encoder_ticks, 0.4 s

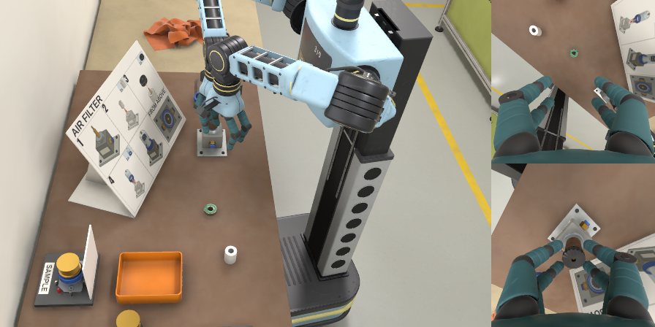R joints 100 39 -108 126 -90 76 -127, 353 -95 124, 0 0 -100, 84 54 0, 28, tips 19 -22 131, 19 22 131, -19 23 130, -19 -23 131. L joints 143 42 -127 119 -55 76 5, 387 153 277, 0 0 -100, 57 -82 0, 60, tips 19 38 131, 19 -38 131, -19 -38 131, -19 38 131. Torso joints 748. Base. Camera 629 1024 1109, -23 -66 -72, -96 25 8
3191,2487,819,3477,1020,2914,605,28,19,-22,131,19,22,131,-19,23,130,-19,-23,131,3679,2521,604,3401,1421,2918,2106,60,19,38,131,19,-38,131,-19,-38,131,-19,38,131,748,0,0,2048

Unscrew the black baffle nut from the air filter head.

3195,2489,818,3479,1022,2911,1342,29,19,-22,131,19,23,131,-19,23,131,-19,-23,131,3680,2522,604,3400,1421,2919,2106,60,19,38,131,19,-38,132,-19,-38,132,-19,38,131,747,0,0,2048
